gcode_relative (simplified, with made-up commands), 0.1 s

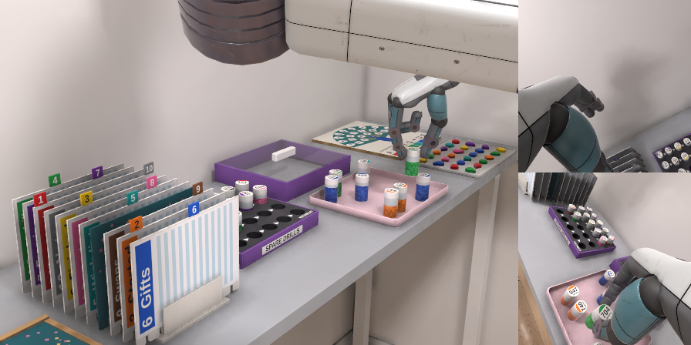R 650 -346 920, 1 0 -100, 85 53 1, 9, tips 22 36 153, 24 77 154, 9 54 84. L 830 65 1326, 0 0 -100, -100 0 0, 119, tips 22 14 152, 30 -130 154, 6 -130 154. Camera 145 890 1325, 54 -78 -33, -82 -57 0

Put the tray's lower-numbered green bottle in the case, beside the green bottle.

T1 G91 G1 X11.7 Y18.5 Z1.4 A0.1 B-0.2 C0.8 S0.0
T2 G91 G1 X0.0 Y0.2 Z0.0
